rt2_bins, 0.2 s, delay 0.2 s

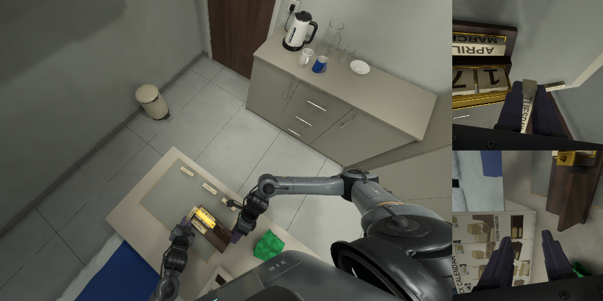R 113 -20 201, -40 62 -67, 51 -45 -73, 38. L 257 167 134, 57 -20 -80, 74 54 40, 17. Base. Camera 211 -23 989, 33 -15 -93, -41 -91 0

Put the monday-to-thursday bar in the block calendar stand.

0 128 128 128 128 128 128 151 108 110 134 141 116 84 224 128 128 128
